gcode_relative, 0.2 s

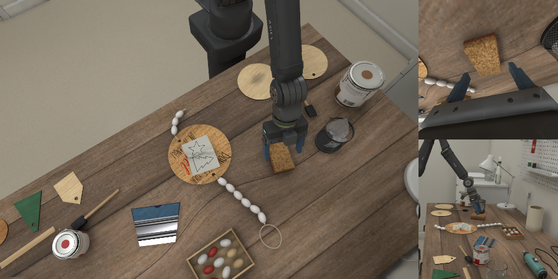R 523 -159 56, 37 -13 -92, 34 94 0, 88. Camera 637 -449 811, -33 16 -93, 54 84 -5

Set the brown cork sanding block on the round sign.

G91 G1 X-2.1 Y0.0 Z-10.2 A0.0 B0.0 C0.2 S88.3
